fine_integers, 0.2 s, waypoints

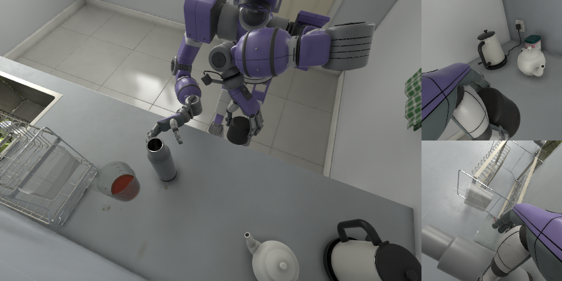R 523 -162 129, 92 39 8, 39 -92 0, 96, tips 15 -12 123, 21 106 124, 4 106 125, -13 107 121. L 440 89 259, 28 2 -96, -22 -97 -9, 65, tips 16 -7 124, 21 -86 125, 5 -88 125, -12 -82 121. Camera 814 129 835, -45 -16 -88, -38 92 2
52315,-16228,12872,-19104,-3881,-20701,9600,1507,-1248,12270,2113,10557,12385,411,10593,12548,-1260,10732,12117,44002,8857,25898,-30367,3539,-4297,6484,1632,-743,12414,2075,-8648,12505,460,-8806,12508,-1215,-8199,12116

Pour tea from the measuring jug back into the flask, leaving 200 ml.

52314,-16229,12775,-19081,-3885,-20726,9600,1515,-1232,12276,2118,10562,12383,415,10612,12545,-1260,10664,12103,43939,8795,24801,-30296,3544,-4361,4950,2164,-6846,10105,1977,-4848,11609,529,-6725,12103,-1042,-7273,11957
